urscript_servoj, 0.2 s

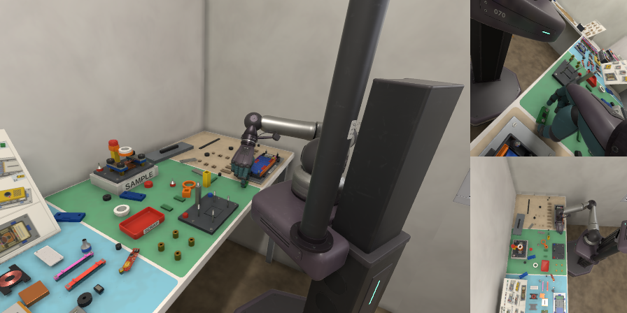R joints 63 95 92 113 -57 87 -80, 359 32 24, 0 0 -100, -64 77 0, 28, tips 15 17 125, 16 76 126, 7 44 74, -10 40 66, -22 39 59. Torso joints 623. Base. Camera -301 518 487, 77 -50 -41, -52 -85 6
servoj([1.1043, 1.6563, 1.6054, 1.9761, -1.0007, 1.5191, -1.3947])
rq_move(181)
set_thumb([0.015, 0.017, 0.125])
set_index([0.016, 0.076, 0.126])
set_middle([0.007, 0.044, 0.074])
set_ring([-0.010, 0.040, 0.066])
set_little([-0.022, 0.039, 0.059])
set_torso([0.623])
set_base([0.000, 0.000, 0.0000])

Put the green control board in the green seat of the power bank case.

servoj([1.1071, 1.6566, 1.5973, 1.9793, -1.0129, 1.5072, -1.3867])
set_index([0.015, 0.077, 0.126])
set_ring([-0.010, 0.041, 0.065])
set_little([-0.021, 0.039, 0.059])
